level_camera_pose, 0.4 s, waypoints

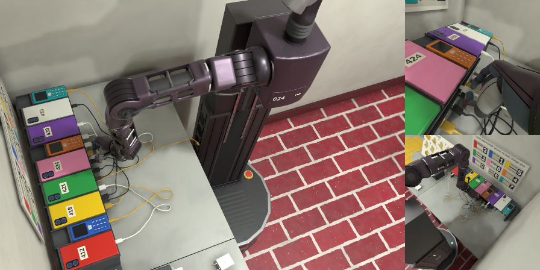R -196 1355 732, -37 91 -20, -45 1 89, 3, tips 16 28 91, 15 47 92, 6 38 52, -8 36 47, -18 35 43. Base. Camera 1450, 11 84 53, 99 -12 0
R451839433463591480455501589003t500500500i500500500m500500500r500500500l500500500 B500500500

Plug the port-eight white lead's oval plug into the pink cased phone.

R449838432462590479455502589000t500506497i501494496r500499500l501499500
